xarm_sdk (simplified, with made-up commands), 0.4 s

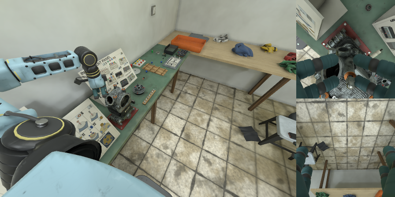R 418 -338 1138, 34 0 -94, 0 100 0, 112, tips 19 -66 131, 19 66 131, -19 66 131, -19 -66 131. L 341 471 1025, 0 0 -100, 66 75 0, 18, tips 18 17 109, 19 -17 109, -19 -17 109, -19 20 110. Base. Head 31 49. Camera 117 44 1466, 56 34 -75, 52 -85 0
right.set_servo_cartesian([418.2, -338.1, 1138.4, 179.9, 19.8, 179.9])
right.set_gripper_position(850)
right.move_thumb(18.6, -66.0, 131.1)
right.move_index(18.6, 66.0, 131.1)
right.move_middle(-18.6, 66.0, 131.1)
right.move_ring(-18.6, -66.0, 131.1)
left.set_servo_cartesian([340.6, 471.3, 1025.0, 180.0, 0.0, 138.5])
left.set_gripper_position(135)
left.move_thumb(18.5, 17.1, 109.2)
left.move_index(18.6, -16.9, 109.2)
left.move_middle(-18.6, -16.7, 109.3)
left.move_ring(-18.6, 20.0, 110.0)
base.move(0.0, 0.0, 0.0)
head.move(31.4, 48.7)

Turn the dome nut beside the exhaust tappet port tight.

right.set_servo_cartesian([419.3, -340.4, 1137.2, 179.8, 19.8, 179.9])
right.move_thumb(18.6, -65.8, 131.2)
right.move_index(18.6, 65.7, 131.2)
right.move_middle(-18.6, 65.7, 131.2)
right.move_ring(-18.6, -65.7, 131.2)
left.set_servo_cartesian([352.5, 480.0, 1024.8, 180.0, -0.1, 138.2])
left.move_thumb(18.5, 17.2, 109.1)
left.move_index(18.6, -16.9, 109.1)
left.move_middle(-18.6, -16.7, 109.5)
left.move_ring(-18.6, 16.5, 109.3)
base.move(0.0, -0.1, 0.0)
